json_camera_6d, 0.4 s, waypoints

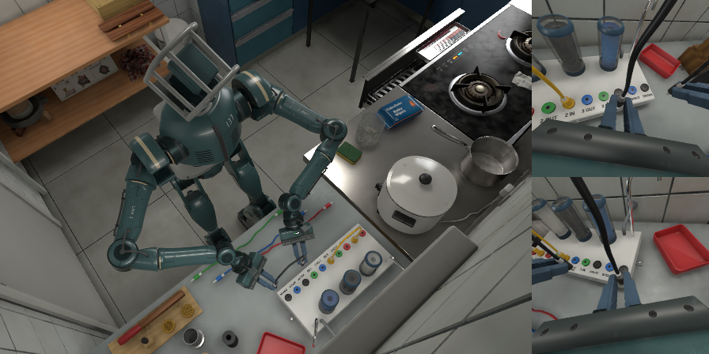R 23 360 1284, 72 58 38, -42 80 -42, 12. L 124 285 1318, 21 96 20, -97 23 -7, 12. Base. Camera 1424, -5 -49 -87
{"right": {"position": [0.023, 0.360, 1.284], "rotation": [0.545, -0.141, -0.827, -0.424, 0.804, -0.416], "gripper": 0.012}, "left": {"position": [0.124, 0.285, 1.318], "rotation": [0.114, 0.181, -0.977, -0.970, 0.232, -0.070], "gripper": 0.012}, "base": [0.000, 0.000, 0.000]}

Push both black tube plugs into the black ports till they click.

{"right": {"position": [0.046, 0.382, 1.301], "rotation": [0.542, -0.147, -0.828, -0.423, 0.803, -0.420], "gripper": 0.000}, "left": {"position": [0.131, 0.318, 1.329], "rotation": [0.114, 0.175, -0.978, -0.970, 0.231, -0.072], "gripper": 0.000}, "base": [0.000, 0.000, 0.000]}
